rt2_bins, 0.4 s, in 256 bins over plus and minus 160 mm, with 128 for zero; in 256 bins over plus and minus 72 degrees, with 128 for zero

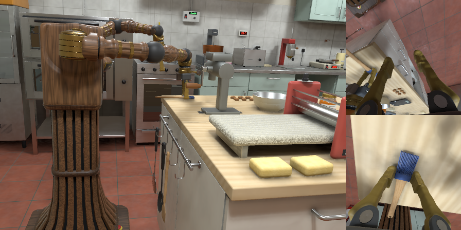R 563 63 881, 8 0 -100, -3 -100 0, 35. L 470 290 997, 17 -3 -98, 17 98 0, 46. Camera 176 -1443 1199, 20 94 -27, 98 -20 5

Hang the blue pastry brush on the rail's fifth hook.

0 96 90 157 132 140 158 190 128 128 128 128 128 128 137
